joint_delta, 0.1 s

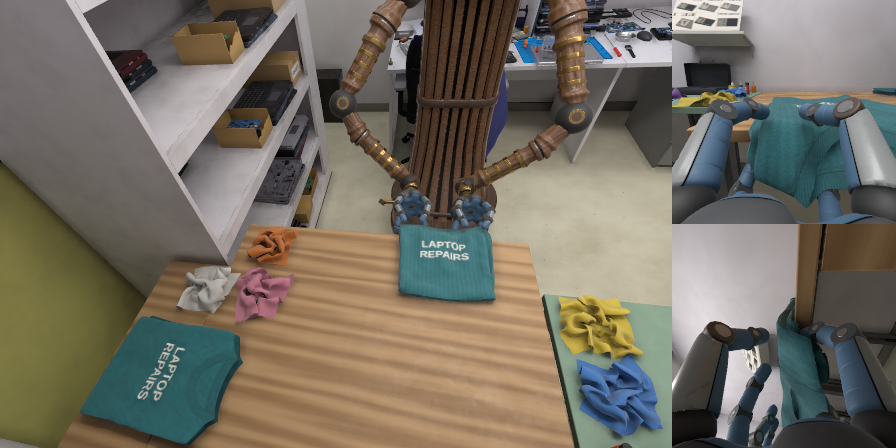R joints 47 50 -136 83 -71 -79 -1, 728 -155 790, 98 9 19, 7 72 -70, 64, tips 0 -42 179, 41 0 178, 0 42 178, -41 0 178. L joints 29 43 -124 76 -64 -86 -100, 731 44 787, 98 2 19, -12 -71 70, 64, tips 0 42 179, 41 0 179, 0 -41 179, -41 0 179. Torso joints 353. Base. Camera 1526 -155 1699, -63 -22 -74, -21 97 -11

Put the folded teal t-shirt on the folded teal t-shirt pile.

R505510492513500508501501t500500500i500500500m500500500r500500500 L505500503514508498485501t500500500i501500500m500499500r499500500
